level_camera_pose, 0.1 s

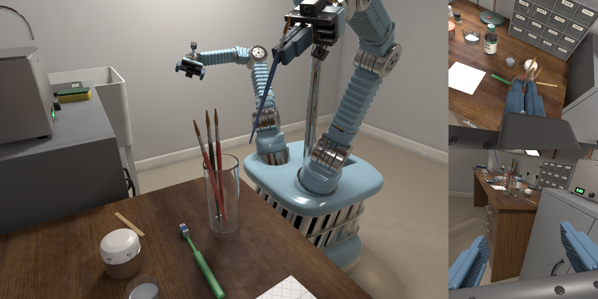R -156 230 1251, 2 7 -100, -93 -37 -5, 94. L 98 74 528, -69 42 -59, -68 -9 73, 6. Camera 391, -2 43 90, 100 5 0
R461558563502507400407463495094 L524518382431542441432491573006

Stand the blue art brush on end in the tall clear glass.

L525518382431542441433493574000
